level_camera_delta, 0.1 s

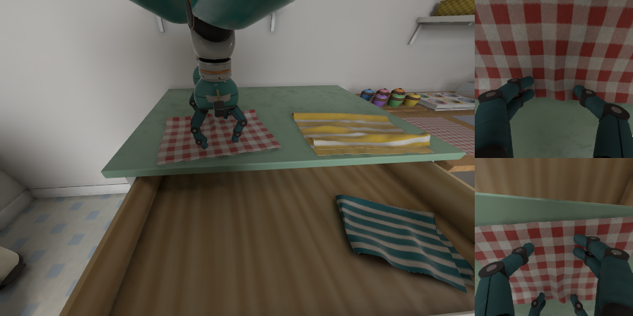R -45 222 339, -3 100 7, -98 -1 -21, 61, tips 0 -40 146, 12 38 147, -12 39 147. L -80 225 493, -1 100 9, -98 0 -20, 62, tips 0 40 146, 12 -39 147, -12 -39 147. Base. Head 17 40. Camera 1054, 0 64 76, 100 0 0

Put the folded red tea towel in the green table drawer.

R501504499500500500501t500500500i500500500m500500500 L500505500500500500501t500500500i500500500m500500500 B500500500
